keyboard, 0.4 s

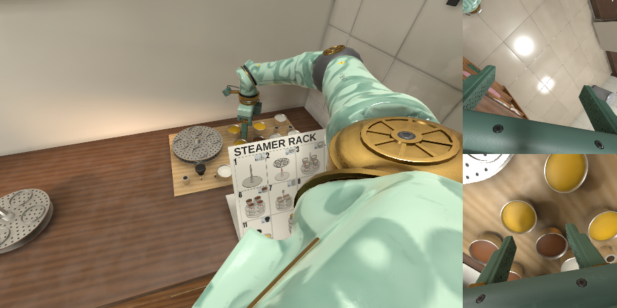R 59 516 634, 1 100 -1, 30 0 96, 66. L -373 282 -64, -13 86 -50, -56 -48 -68, 110. Base. Head -53 46. Camera 611, 0 72 70, 100 0 0

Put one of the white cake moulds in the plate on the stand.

B -32 -41 -4.0
